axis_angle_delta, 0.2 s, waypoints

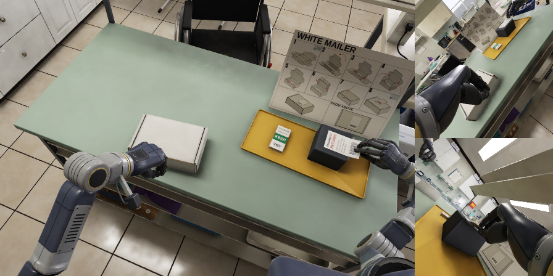R 498 -467 939, 68 53 -50, 29 44 85, 0, tips 16 42 123, 21 52 126, 3 51 124, -12 48 121, -28 49 109. L 460 186 1029, 10 -14 -99, -57 81 -17, 0, tips 15 -41 124, 21 -51 126, 4 -51 125, -13 -51 121, -27 -53 109. Base. Camera 100 135 1753, 53 -11 -84, -15 -99 4

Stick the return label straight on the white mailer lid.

right position: 0.4 0.8 2.0; rotation: 0.95 0.30 0.01 1.5; thumb: 0.5 3.3 -1.9; index: -0.2 -2.4 -1.3; middle: 0.3 -1.0 -0.5; ring: 0.0 -0.6 -0.3; little: 0.0 0.1 0.0
left position: 0.0 -0.1 0.0; thumb: 0.0 -0.3 -0.1; index: 0.0 0.3 -0.1; middle: 0.0 0.1 -0.1; little: 0.0 0.0 0.0
base: 0.0 0.0 0.0
